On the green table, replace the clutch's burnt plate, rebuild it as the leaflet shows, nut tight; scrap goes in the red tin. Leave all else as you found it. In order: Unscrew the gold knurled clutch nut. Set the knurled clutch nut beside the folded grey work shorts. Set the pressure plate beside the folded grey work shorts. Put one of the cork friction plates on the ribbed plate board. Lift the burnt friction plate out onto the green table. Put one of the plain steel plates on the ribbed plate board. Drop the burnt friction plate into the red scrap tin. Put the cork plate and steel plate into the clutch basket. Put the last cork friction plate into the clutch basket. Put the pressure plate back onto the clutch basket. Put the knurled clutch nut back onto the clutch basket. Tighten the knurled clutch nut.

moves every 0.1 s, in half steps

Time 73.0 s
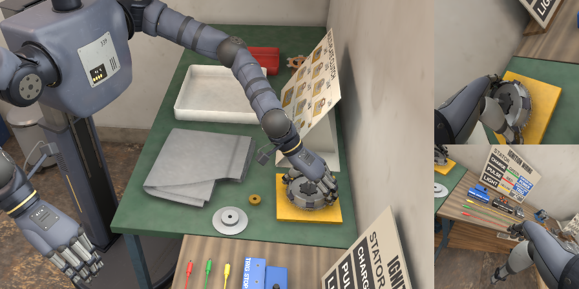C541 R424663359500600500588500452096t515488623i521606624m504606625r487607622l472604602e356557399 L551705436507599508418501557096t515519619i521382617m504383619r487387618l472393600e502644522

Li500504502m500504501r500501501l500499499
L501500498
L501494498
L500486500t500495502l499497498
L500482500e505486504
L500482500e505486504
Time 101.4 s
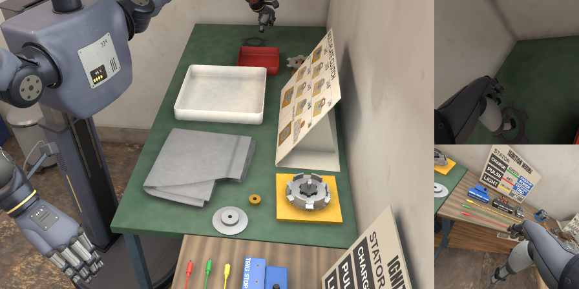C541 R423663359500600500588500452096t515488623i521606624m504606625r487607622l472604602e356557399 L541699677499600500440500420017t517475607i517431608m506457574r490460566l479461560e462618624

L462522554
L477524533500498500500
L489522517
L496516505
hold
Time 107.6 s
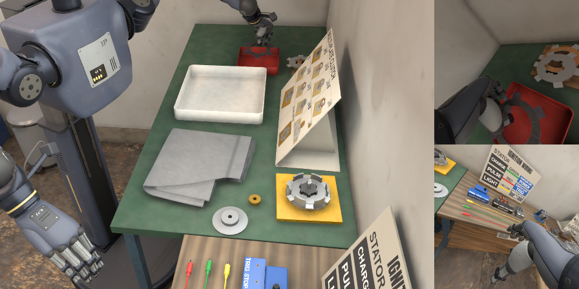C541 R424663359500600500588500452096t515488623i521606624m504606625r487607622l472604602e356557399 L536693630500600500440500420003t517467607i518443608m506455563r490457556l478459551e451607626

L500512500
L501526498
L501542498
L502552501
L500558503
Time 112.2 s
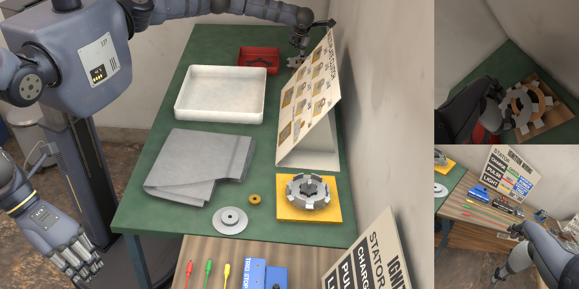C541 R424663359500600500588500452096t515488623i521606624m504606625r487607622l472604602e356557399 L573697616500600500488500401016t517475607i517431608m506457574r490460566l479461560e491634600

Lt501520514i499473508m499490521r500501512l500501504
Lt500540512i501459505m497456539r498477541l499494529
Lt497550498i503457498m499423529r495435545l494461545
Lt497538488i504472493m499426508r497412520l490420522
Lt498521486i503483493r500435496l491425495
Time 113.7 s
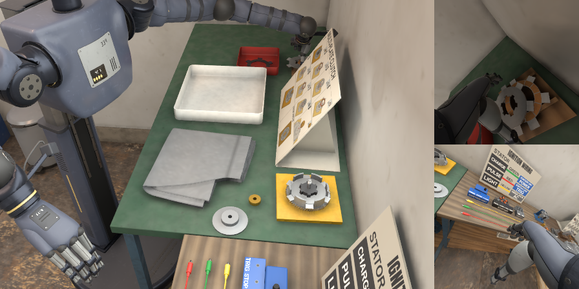C541 R424663359500600500588500452096t515488623i521606624m504606625r487607622l472604602e356557399 L574705616495600503487502401096t515529613i521378613m504376614r487376611l471380590e494638594

L500520500t500498502i500504502m500502501
L501510498t500501500i500500499m500501501
L500504500t500501500
Lt500501499i500497499
Lt500496502i500502502m500504503r500504503l501504504
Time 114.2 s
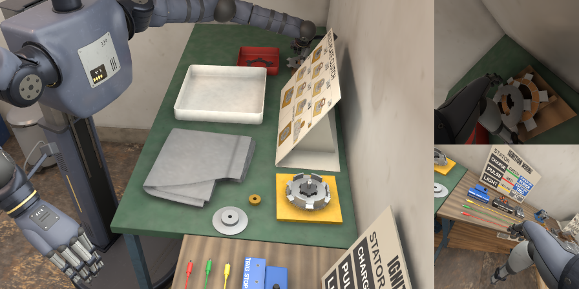C541 R424663359500600500588500452096t515488623i521606624m504606625r487607622l472604602e356557399 L574708616495600503487502401096t515529613i521378613m504377615r487376611l471380590e495638593

Li500504503m500505504r500505504l501505505
Li500505504m500505504r500505504l500505505
Lt500498501i500504503m500506503r500505504l500505504
Lt500498501i500505503m500506503r500506504l500505504
Lt500498502i500506504m500505503r500506504l500505503
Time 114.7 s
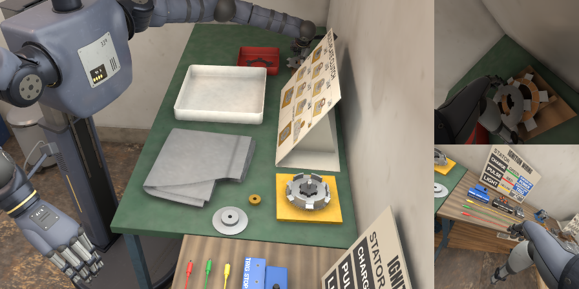C541 R424663359500600500588500452096t515488623i521606624m504606625r487607622l472604602e356557399 L574708616495600503487502401096t515524616i521384618m504385620r487385617l472389597e495638593

Lt500497502i500501500m500499500r500505503l500504503
Lt500497501i500501500m500499499
Lt500495501i500503500m500500499
L500496500t500497501i500504502m500503500
L500490500t500496502i500506503m500505502r500502501l500502501
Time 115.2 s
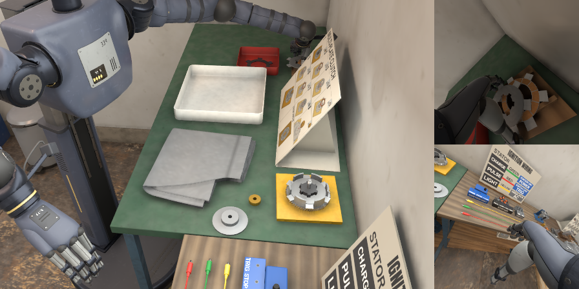C541 R424663359500600500588500452096t515488623i521606624m504606625r487607622l472604602e356557399 L574708616495600503487502401096t515521618i521384618m504385620r488389620l472393600e495638593

L500484500t499497501
L500486500
L500490500
hold
hold
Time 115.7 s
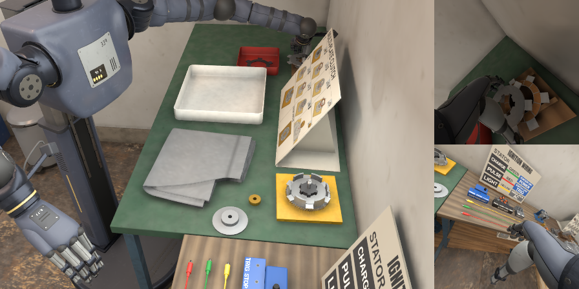C541 R424663359500600500588500452096t515488623i521606624m504606625r487607622l472604602e356557399 L574705616495600503487502401096t515521618i521385619m504386621r488391621l472394601e495637593

hold
L497492500
L497484500
L500480500
L500480500
L500478500
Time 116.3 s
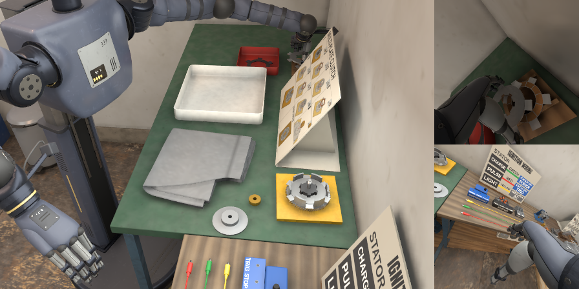C541 R424663359500600500588500452096t515488623i521606624m504606625r487607622l472604602e356557399 L574702616495600503487502401096t515521618i521385619m504386621r488391621l472394601e494636595

L498474499
L494466495500502500500
L486462492500504500500
L470466484500508500500
L451474471500512500500
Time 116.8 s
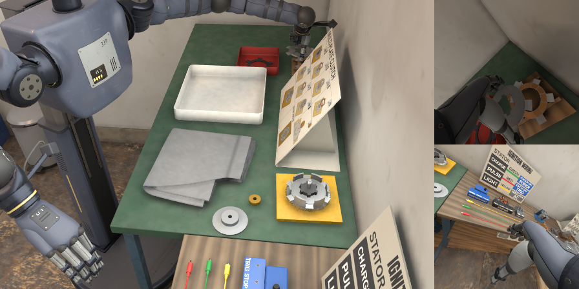C541 R424663359500600500588500452096t515488623i521606624m504606625r487607622l472604602e356557399 L571694614495600503484503401096t515521618i521385619m504386621r488391621l472394601e490632601

L430482460500516500500
L415490450499518502500
L407496444499520502500
L405500440499522502500
L404500437499524502500
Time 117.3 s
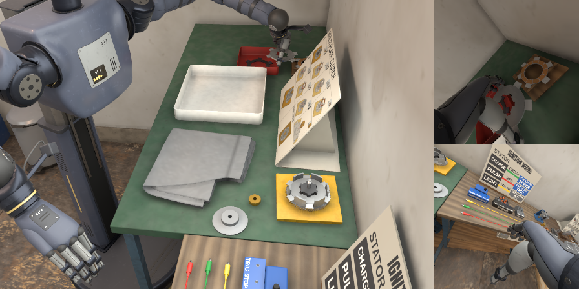C541 R424663359500600500588500452096t515488623i521606624m504606625r487607622l472604602e356557399 L550691601497600505467503406096t515521618i521385619m504386621r488391621l472394601e476624615

L410500434499526502500t499498501i499506503
L421502422499530502500
L437502409498532503500
L457500397498534503500
L472500391499536502500
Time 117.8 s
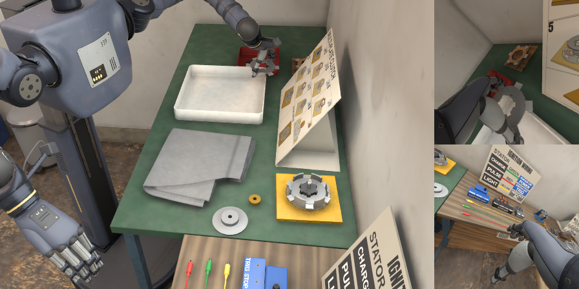C541 R423663359500600500588500452096t515488623i521606624m504606625r487607622l472604602e356557399 L531691579497600505442502418096t515522617i521386620m504387622r488391621l472394601e472622618

L481502388499536502500
L484502388499536502500e547530463
L484500388497536500500e548526459
L484498388498538499500
L483500390500538500500
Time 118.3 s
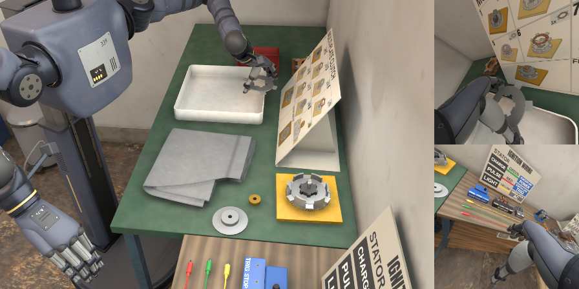C541 R424663359500600500588500452096t515488623i521606624m504606625r487607622l472604602e356557399 L527691549499600505418502442096t515522617i521386620m504387622r488391621l472394601e484630608

L484500388499536502500
L486498389497536500500
L486498389498536499500
L485498391500536500500e543524427
L483500390500536500500e541518423
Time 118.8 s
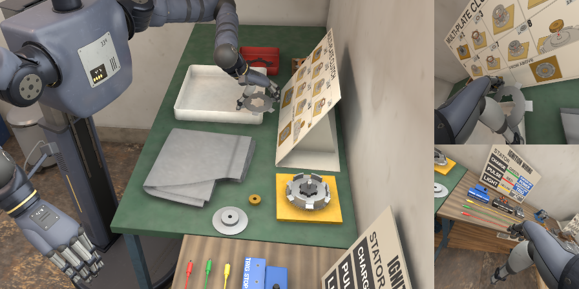C541 R424663359500600500588500452096t515488623i521606624m504606625r487607622l472604602e356557399 L523691519500600505404502473096t515522617i521386620m504387622r488391621l472394601e496639591

L486500389498536499500
L486500389498536499500
L483498390500536500500
L483498390500538500500
L486498389500538500500e519504418
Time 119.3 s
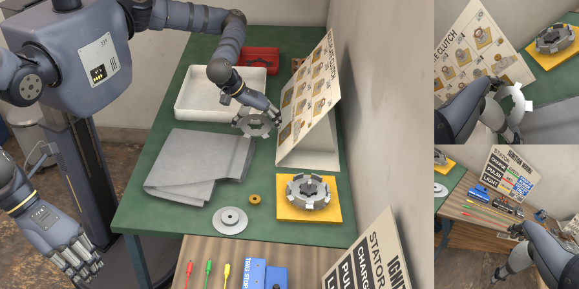C541 R424663359500600500588500452096t515488623i521606624m504606625r487607622l472604602e356557399 L519691489502600505400502506096t515522617i521386620m504387622r488391621l472394601e504643569

L489500389500536500500e516498418
L500498393498534499500e511496422
L515500397498532499500
L539498406498530499500i500505502
L560498415498526499500
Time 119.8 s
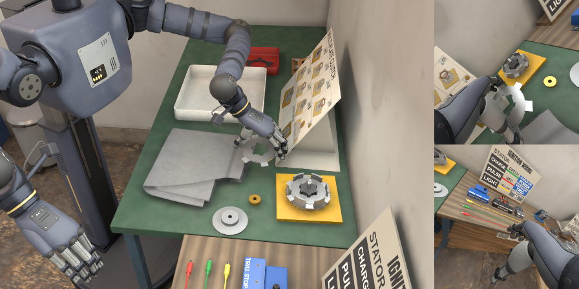C541 R424663359500600500588500452096t515488623i521606624m504606625r487607622l472604602e356557399 L522692461504600505407502537096t515522617i521386620m504387622r488391621l472394601e507643549

L578498424498522499500
L586498430498518499500e501482447
L584498439498516499500
L578498444498514499500
L564498454497512500500
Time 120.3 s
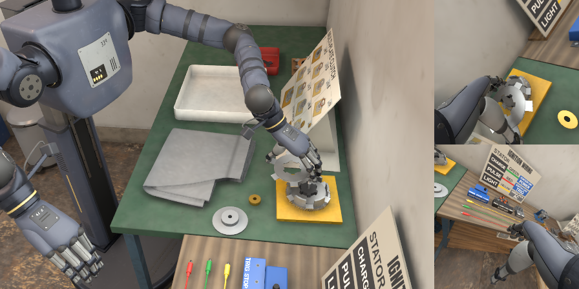C541 R424663359500600500588500452096t515488623i521606624m504606625r487607622l472604602e356557399 L543692442504600504415501553096t515522617i521386620m504387622r488391621l472394601e507640534

L554498464498510499500
L540498475498508499500
L526498483
L513498493
L506498499498500499500
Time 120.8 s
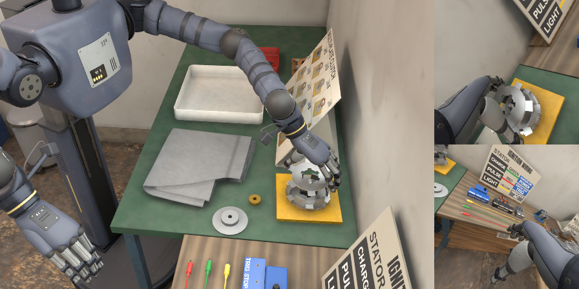C541 R424663359500600500588500452096t515488623i521606624m504606625r487607622l472604602e356557399 L552691436505600504418502558096t515522617i521386620m504387622r488391621l472394601e505639525

hold
hold
L499504502496500502500
L499510502492500504500
L502520501489500507500
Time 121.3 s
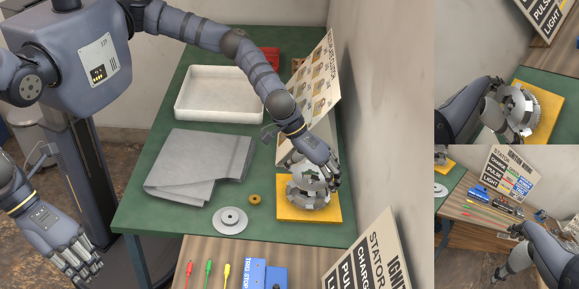C541 R424663359500600500588500452096t515488623i521606624m504606625r487607622l472604602e356557399 L552693436504600500419503558096t515522617i521386620m504387622r488391621l472394601e505640527

L502528501489500507500
L500534500493500505500
L500534500496500502500
L500530500
L499524502
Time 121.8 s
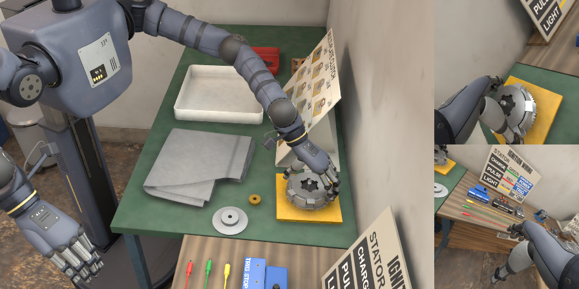C541 R424663359500600500588500452096t515488623i521606624m504606625r487607622l472604602e356557399 L552701436500600495418503558096t515522617i521386620m504387622r488391621l472394601e504645528

L498518499e498502496
L500518500t501498501i500503501m500503501
L500510500t500499500i500501500m500501500
L499506502t499501500i500499500m500499500r500499500l500499499
Lt500502499i500498499m500498498r500497499l500498498
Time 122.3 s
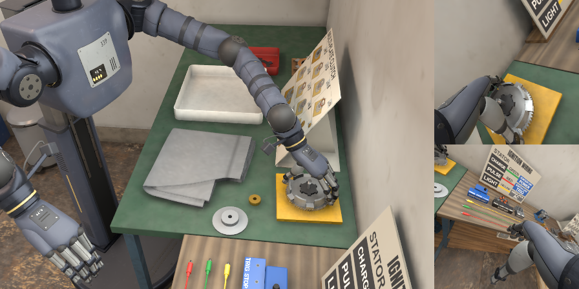C541 R424663359500600500588500452096t515488623i521606624m504606625r487607622l472604602e356557399 L552704435500600495418503558096t515523617i521385619m504386621r488391621l472394601e503646527

Lt500504498i500497498m500497497r500496498l500496498
Lt502504497i500497497m500496497r500495497l500495497
Lt497505496i500493494m500493495r500492494l500490492
Lt499503498i500495496l500492492
Lr500492494
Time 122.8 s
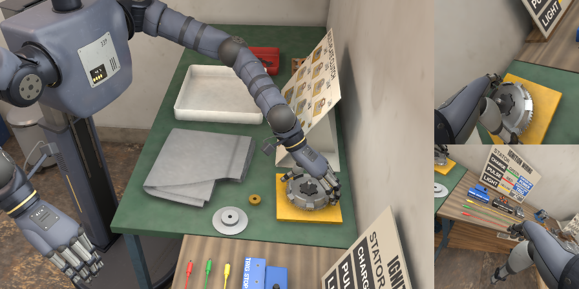C541 R424663359500600500588500452096t515488623i521606624m504606625r487607622l472604602e356557399 L552705436500600495418503558096t514529613i521378614m504378616r487382615l472384594e503646527

Lt501500500
L500498500l499497497
L500490500r500499499
L500480500
L500466500i500501500
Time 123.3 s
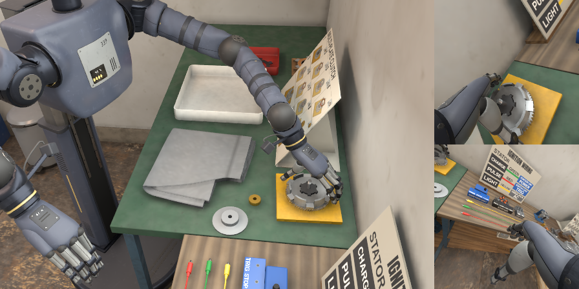C541 R424663359500600500588500452096t515488623i521606624m504606625r487607622l472604602e356557399 L552703436500600495418503558096t515529613i521377613m504377615r487377611l472383592e504645528

L500456500502500501500
L500450500504500501500
L500452500508500499500
L500462497508500499500
L500474497
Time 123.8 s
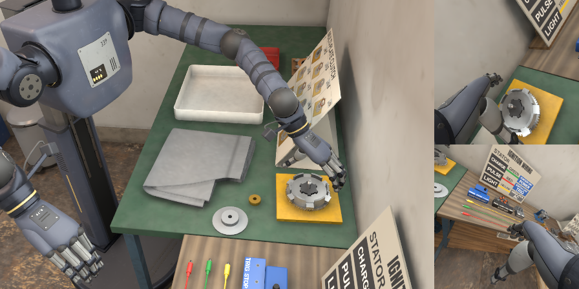C541 R424663359500600500588500452096t515488623i521606624m504606625r487607622l472604602e356557399 L552691436500600499418501558096t515529613i521378613m504377615r487377611l472383592e505640526

L500486500
hold
hold
hold
L490500510
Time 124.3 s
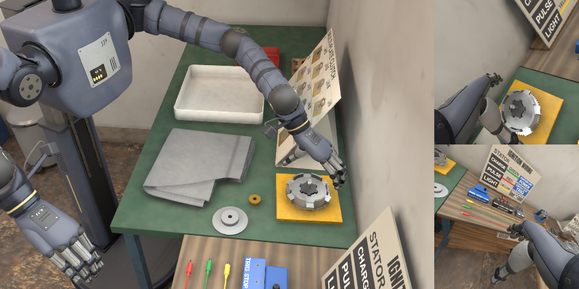C541 R424663359500600500588500452096t515488623i521606624m504606625r487607622l472604602e356557399 L552689436500600500418500558096t515529613i521378613m504377615r487377611l472383592e505639526

L477500520500498500500e509498527
L460500532500494500500e510498541
L444498545500490500500
L427500557500488500500
L417502567501488498500
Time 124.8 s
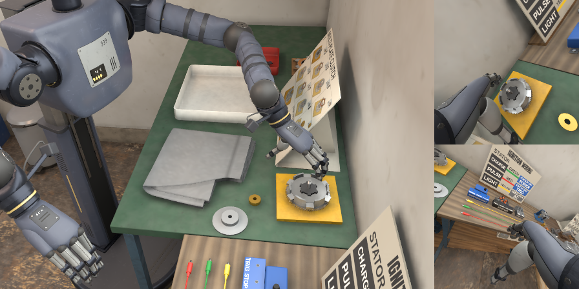C541 R424663359500600500588500452096t515488623i521606624m504606625r487607622l472604602e356557399 L540689445501600499415501552096t515529613i521378613m504377615r487377611l472383592e507640539

L413502571501486498500e503508567
L415500575500484500500e500508564
L427498585500482500500e497506564
L444500596501478498500e495502567
L470502606503476500500
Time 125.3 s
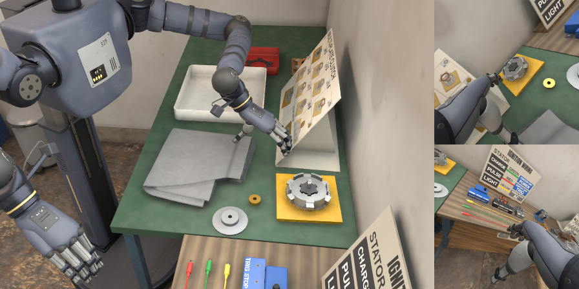C541 R424663359500600500588500452096t515488623i521606624m504606625r487607622l472604602e356557399 L520689466504600499408504538096t515529613i521378613m504377615r487377611l472383592e507642557

L490502609503474500500
L506500612503472500500
L512500614504472498500
L515500614504472498500e474482587
L516500612502472497500e470476586
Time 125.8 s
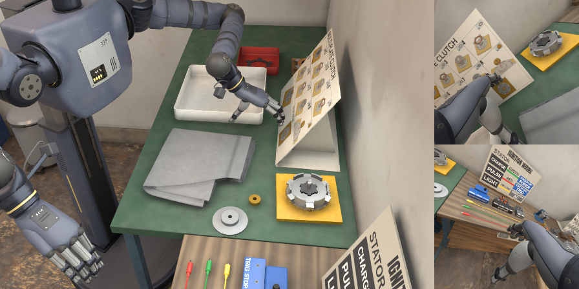C541 R424663359500600500588500452096t515488623i521606624m504606625r487607622l472604602e356557399 L520689496505600502401505514096t515529613i521378613m504377615r487377611l472383592e501640580

L516500612502472497500
L515502614502472497500
L515500614502472497500
L514500611502472497500
L514500611501472496500
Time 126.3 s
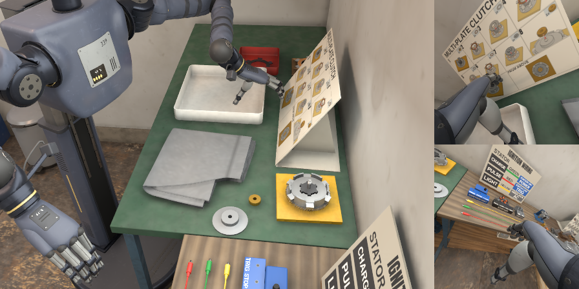C541 R424663359500600500588500452096t515488623i521606624m504606625r487607622l472604602e356557399 L524689527508600505401508488096t515529613i521378613m504377615r487377611l472383592e489633602

L514500611501472496500
L516498612501472496500
L514500611501474496500
L513500612501474496500
L515500614501472496500
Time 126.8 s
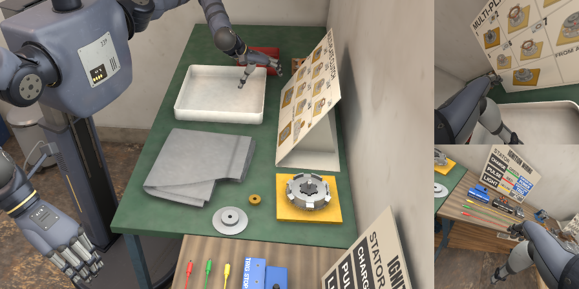C541 R424663359500600500588500452096t515488623i521606624m504606625r487607622l472604602e356557399 L528689557510599507408512464096t515529613i521378613m504377615r487377611l472383592e473623618

L516500612501472496500
L517500610499472494500
L524500608499472494500e455476521
L536500605501474496500e469488514
L554500596501474496500
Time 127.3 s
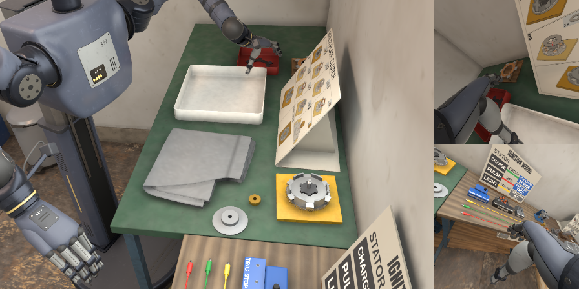C541 R423663359500600500588500452096t515488623i521606624m504606625r487607622l472604602e356557399 L534689586512599510420516442096t515529613i521378613m504377615r487377611l472383592e460615624

L568500587502476497500
L580500576504478498500
L588498570502480497500
L590500566502480497500
L590500566502480497500
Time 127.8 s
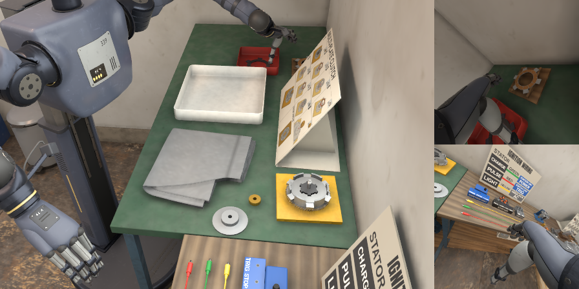C541 R424663359500600500588500452096t515488623i521606624m504606625r487607622l472604602e356557399 L555689608512598514434518427096t515529613i521378613m504377615r487377611l472383592e467618621

L591500565504482498500
L591500565504482498500
L593502563502482497500
L590508561502482497500
L576520552502484497500
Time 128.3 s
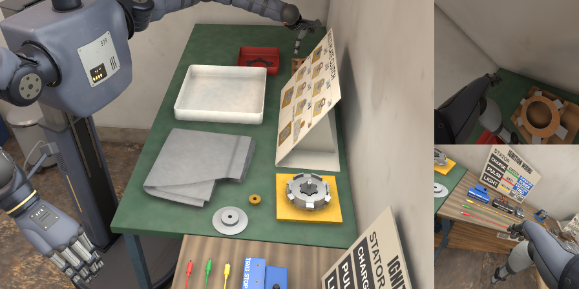C541 R424663359500600500588500452096t515488623i521606624m504606625r487607622l472604602e356557399 L579690626510598517448520417096t515529613i521378613m504377615r487377611l472383592e483628609

L559532539504488495500
L534536522504492498500
L514532508
L504518501
hold
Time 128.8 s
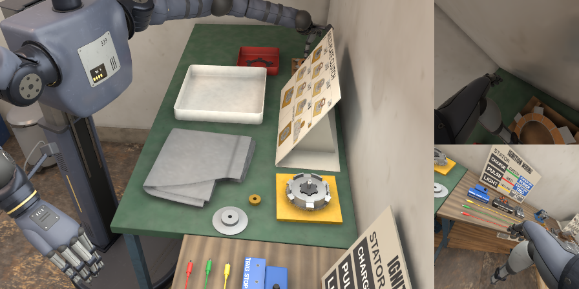C541 R424663359500600500588500452096t515488623i521606624m504606625r487607622l472604602e356557399 L587698632509598519454522414096t515529613i521378613m504377615r487377611l472383592e492635598

L500500500501500498500
hold
hold
L500512497
L498524499
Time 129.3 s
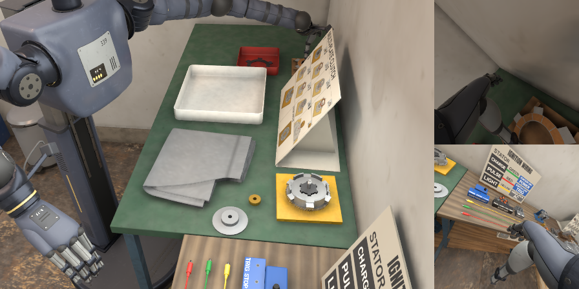C541 R424663359500600500588500452096t515488623i521606624m504606625r487607622l472604602e356557399 L587699632510597520454522414096t515529613i521378613m504377615r487377611l472383592e492635598

L498534499
L494534501
L486522502
L476508504
L471500505
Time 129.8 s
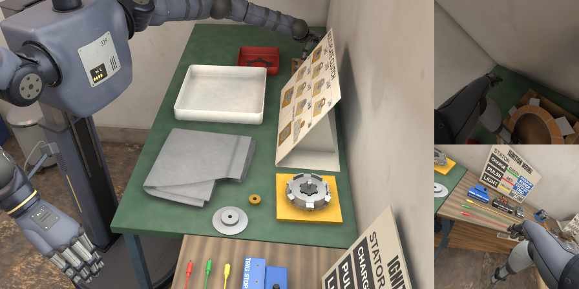C541 R424663359500600500588500452096t515488623i521606624m504606625r487607622l472604602e356557399 L584705632510597520454523414096t515529613i521378613m504377615r487377611l472383592e491637599

L469500504
L470500502
L472500503
L479496504
L486488502
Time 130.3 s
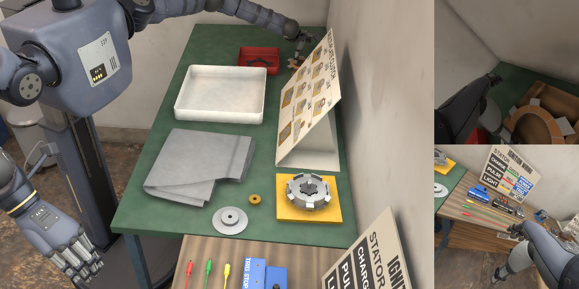C541 R424663359500600500588500452096t515488623i521606624m504606625r487607622l472604602e356557399 L577705633510597520454523414096t515529613i521378613m504377615r487377611l472383592e485634606

L496474499
L502464497497498500500
L503470490494494501500
L499482482493490502500
L497492472490484503500
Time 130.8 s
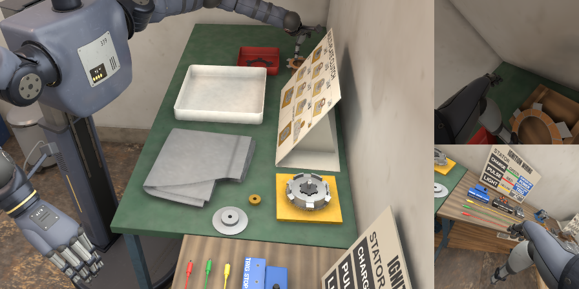C541 R424663359500600500588500452096t515488623i521606624m504606625r487607622l472604602e356557399 L576698631509598517457520412096t515529613i521378613m504377615r487377611l472383592e484631608

L495496465488478503500
L492498458483474505500e518500481
L490496454482472506500e523498477
L492494458485474506500
L493498464487478507500
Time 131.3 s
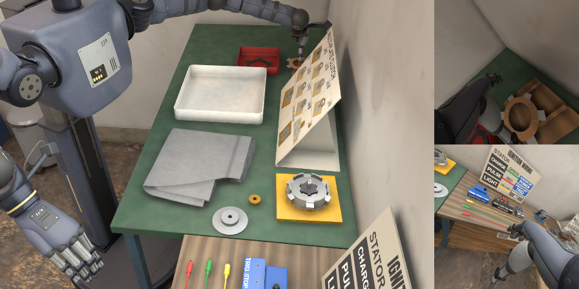C541 R424663359500600500588500452096t515488623i521606624m504606625r487607622l472604602e356557399 L574697620503600505478506402096t515529613i521378613m504377615r487377611l472383592e489632603

L496500473491484505500
L497500485495488503500
L498500493
hold
L500498500
hold
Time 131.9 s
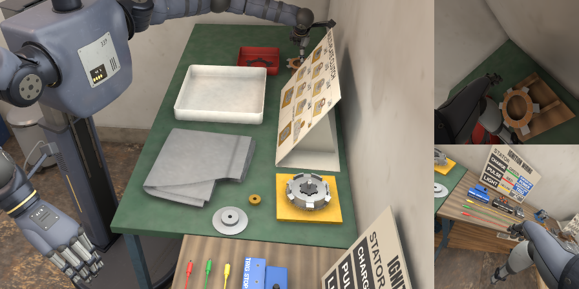C541 R424663359500600500588500452096t515488623i521606624m504606625r487607622l472604602e356557399 L573697616500600500487500401096t515529613i521378613m504377615r487377611l472383592e491633600

L500500500
L503506500500500503500
L503514500502500507500
L504526498502502507500
L504536498503502505500
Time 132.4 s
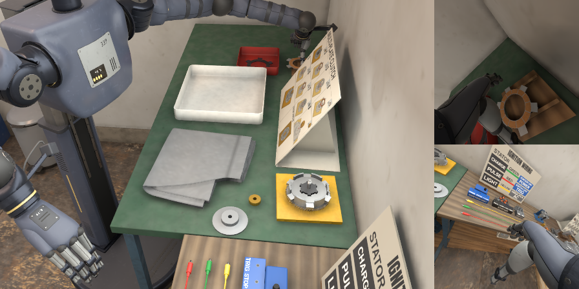C541 R424663359500600500588500452096t515488623i521606624m504606625r487607622l472604602e356557399 L574701616496600501487501401096t515529613i521378613m504377615r487377611l472383592e493634597

L503538500
L500532500502500501500
L500524500
L500520500
L500512500
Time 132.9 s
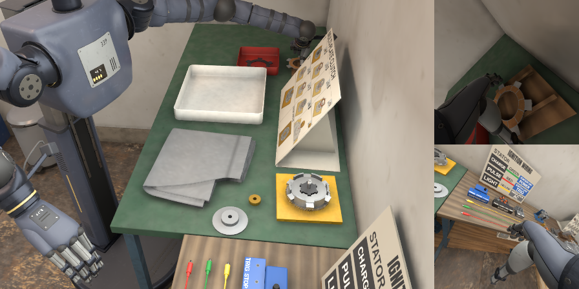C541 R424663359500600500588500452096t515488623i521606624m504606625r487607622l472604602e356557399 L574709616495600502487502401096t515529613i521378613m504377615r487377611l472383592e495638593

hold
hold
Lt500495502i500503502m500504503r500505503l500505504
Lt500495503i500504503m500505504r500505504l500505505
Lt500495503m500505504r500505504l500505504
Lt500496503i500503503m500505504r500505503l500508506
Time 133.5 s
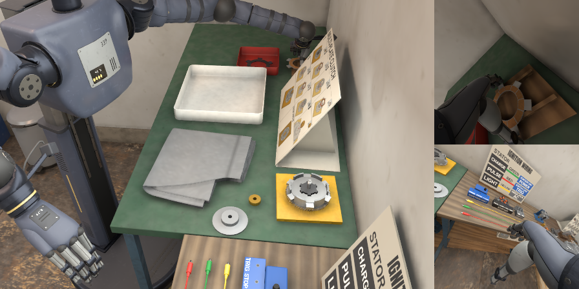C541 R424663359500600500588500452096t515488623i521606624m504606625r487607622l472604602e356557399 L574709616495600502487502401096t515525616i521382616m504382619r487382615l472389597e495638593

Li500503503m500506504r500506504l500504503
Li500505503m500506503r500505503l500505503
Lt500502499i500507504m500501500r500505503l500505503
Lt500498500i500502501m500502500r500505503l500499500
Lt500492503i500502501
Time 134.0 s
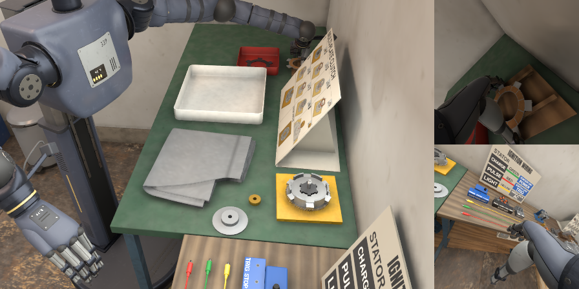C541 R424663359500600500588500452096t515488623i521606624m504606625r487607622l472604602e356557399 L574709616495600503487502401096t515524617i521386620m504386621r488390620l472398603e495638593

Lt500491503m500503501
L500500500i500505502m500505502l500499500
L500494500t499496502i500507503r500501500
L500490500t498497501m500507502l500501501
L500486500
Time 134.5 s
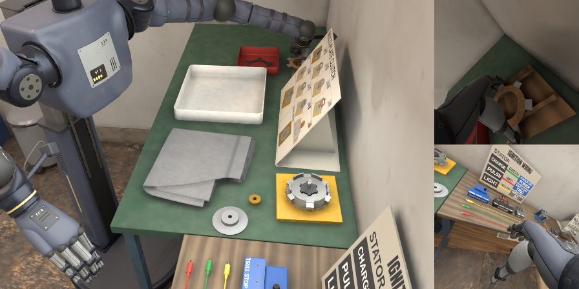C541 R424663359500600500588500452096t515488623i521606624m504606625r487607622l472604602e356557399 L574708616495600502487502401096t515521618i521385619m504386622r488393621l472395602e495638593

L500488500
L500492500
hold
hold
hold
L500492500
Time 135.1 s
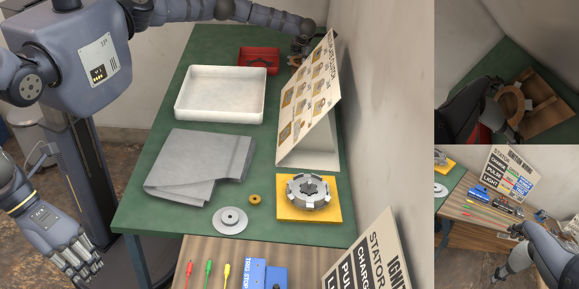C541 R424663359500600500588500452096t515488623i521606624m504606625r487607622l472604602e356557399 L574706616495600502487502401096t515521618i521385619m504386622r488393621l472395602e495637594

L498484499
L498482499t499495502i500505502
L499482502
L500478500
L500474500
